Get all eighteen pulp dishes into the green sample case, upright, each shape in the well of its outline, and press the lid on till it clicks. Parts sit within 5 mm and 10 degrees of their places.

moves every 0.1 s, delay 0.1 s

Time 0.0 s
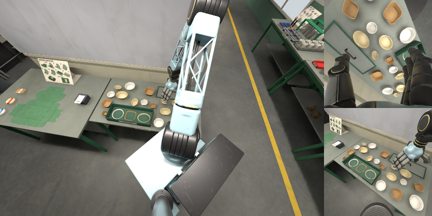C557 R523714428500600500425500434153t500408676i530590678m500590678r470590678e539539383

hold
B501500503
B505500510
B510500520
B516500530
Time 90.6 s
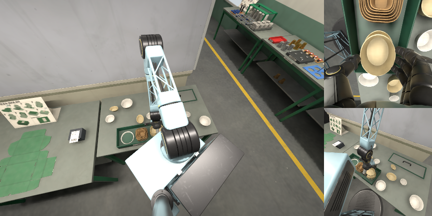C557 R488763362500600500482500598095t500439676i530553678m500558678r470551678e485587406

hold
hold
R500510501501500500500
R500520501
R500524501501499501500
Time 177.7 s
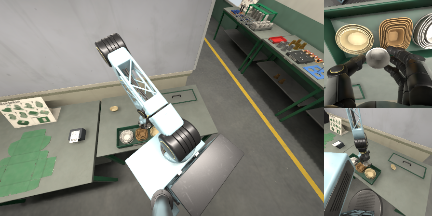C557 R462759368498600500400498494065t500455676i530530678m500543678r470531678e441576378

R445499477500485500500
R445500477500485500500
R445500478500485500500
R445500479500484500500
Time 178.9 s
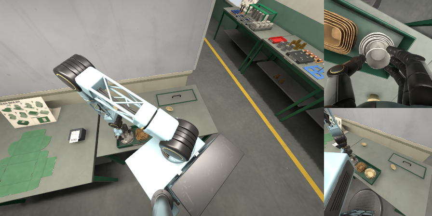C557 R412765348498600499415498448065t500455676i530530678m500543678r470531678e413580346

hold
R501507501
R502513501499500499500
R502516501
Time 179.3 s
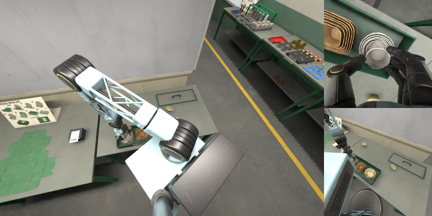C557 R412766348498600499415498448065t500455676i530530678m500543678r470531678e413580346

R501513501
R502510500
R500506500
hold
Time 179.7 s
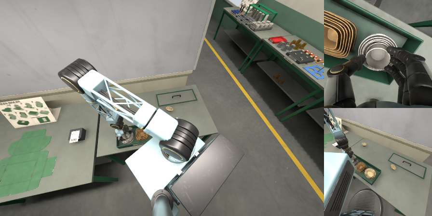C557 R413771349499600498415498448065t500455676i530530678m500543678r470531678e412586348

hold
R500500500
hold
Rt500493500i500503500m500505500r500503500
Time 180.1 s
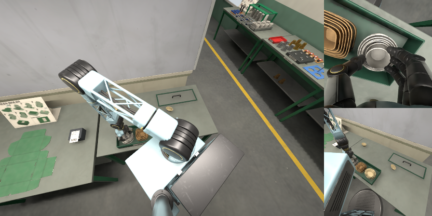C557 R413772349499600498415498448065t500455676i530530678m500543678r470531678e412587348

Rt500494500i500505501r500505501
Rt500494500
Rt500494500i500505501m500505500r500505501
Rt500494500i500504501m500505500r500505501
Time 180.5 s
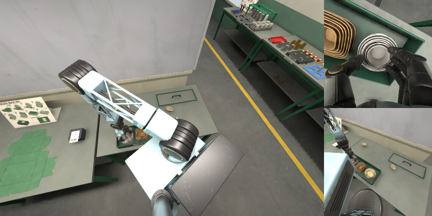C557 R413772349499600498415498448075t500449676i530535679m500547678r470535679e412587348

Rt500494500i500504500m500505500
Rt500494500i500503500m500505500r500504500
Rt500494500i500503500m500505500r500503500
Ri500503500m500505500r500503500
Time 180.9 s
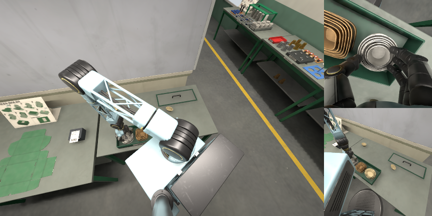C557 R413772349499600498415498448087t500443676i530539679m500553678r470539679e412587348

Rt500496500i500503500m500504500r500503500
Rt500497500i500503500m500503500r500503500
Rt500497500i500503500m500502500r500503500
Ri500503500r500503500
R500498500t500507500i500510499m500495500r500509499
R499487503t500508500m500494500
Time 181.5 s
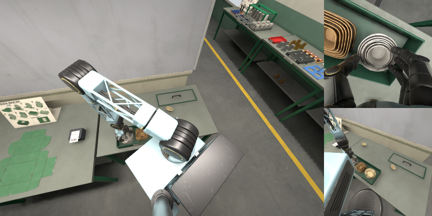C557 R413772349499600498415498448097t500438676i530543679m500558678r470544679e412587348

R496476507500501500500
R492474514500508500500
R488481520500515499500
R485490526500519499500
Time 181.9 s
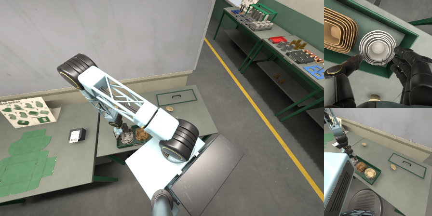C557 R411765351498600498413498451085t500445676i530552678m500552678r470552678e415580350

R483496528500520500500
R483498528500520500500
R483499528500519501500
R483500528500519501500
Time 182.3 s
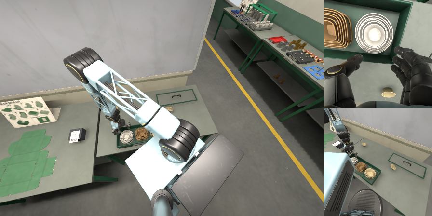C557 R405762362499600499403499477084t500445676i530552678m500552678r470552678e420578356

R483500528500520500500
R483500528500520500500
R483500527500519500500
R483500528500519500500
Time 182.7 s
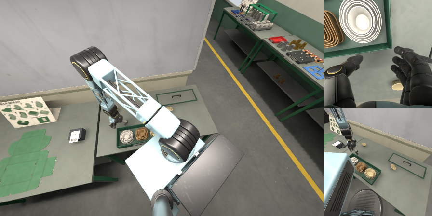C557 R398762373499600499400499505084t500445676i530552678m500552678r470552678e423580361

R483499528501519500500
R483499528501520501500
R483500527500520501500
R484500528500519500500
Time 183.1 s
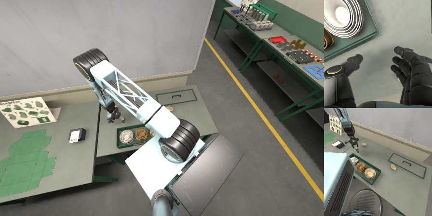C557 R390762385498600500405498532084t500445676i530552678m500552678r470552678e423583363

R484500528500519500500
R482499527501519500500
R483500528501520500500
R483500528500519500500
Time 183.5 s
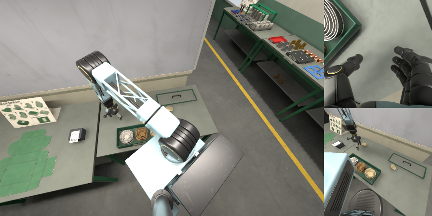C557 R384762396499600500418499557084t500445676i530552678m500552678r470552678e422588364

R483500529500519501500
R483500528501519501500
R483500527501520500500
R483500527501520500500
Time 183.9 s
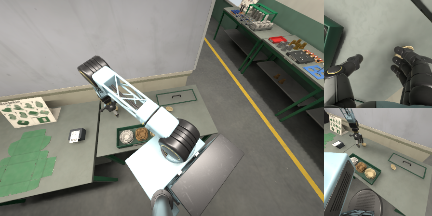C557 R377762408499600501437499578084t500445676i530552678m500552678r470552678e420594364

R483500528500519500500
R483500528500519501500
R484502528501519500500
R484505527501519500500
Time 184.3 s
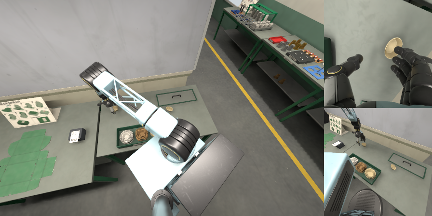C557 R370762419500600501461499592084t500445676i530552678m500552678r470552678e418602364

R484508526501518500500
R488513522501514501500
R491517515500509501500
R496512508
